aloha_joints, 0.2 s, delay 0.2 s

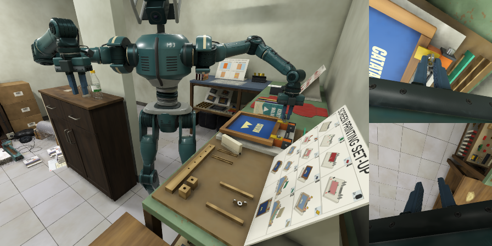R joints 94 63 -74 122 -78 105 -120, 367 -254 293, 1 0 -100, -1 100 0, 29. L joints 74 127 -104 96 97 -63 -48, 98 654 102, 0 0 -100, 25 97 0, 13. Torso joints 477. Base. Camera 967 202 450, -90 -9 -42, -9 100 -1
[1.292, 2.214, -1.809, 1.683, 1.698, -1.093, -0.837, 0.12, 1.637, 1.100, -1.294, 2.128, -1.370, 1.829, -2.089, 0.27, 0.477, 0.000, 0.000, 0.000]

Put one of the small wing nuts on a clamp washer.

[1.327, 2.199, -1.858, 1.669, 1.677, -1.072, -0.832, 0.00, 1.635, 1.100, -1.296, 2.129, -1.372, 1.827, -2.088, 0.27, 0.478, 0.000, 0.000, 0.000]
